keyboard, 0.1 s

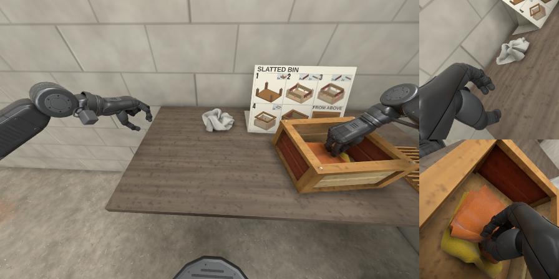R 470 411 339, 13 99 0, -99 13 -7, 0, tips 15 39 124, 23 51 125, 3 47 124, -10 43 56, -22 42 51. L -248 315 406, 19 96 23, -61 29 -73, 36, tips 15 -21 124, 23 -72 125, 6 -72 125, -10 -40 66, -22 -39 60. Base. Head 3 35. Camera 467, -1 71 71, 100 1 0

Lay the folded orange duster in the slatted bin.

R> d2 thumb -1 -13 4 index 2 10 2 middle 1 12 3 ring 0 -1 4 little 0 -1 3 L> x1
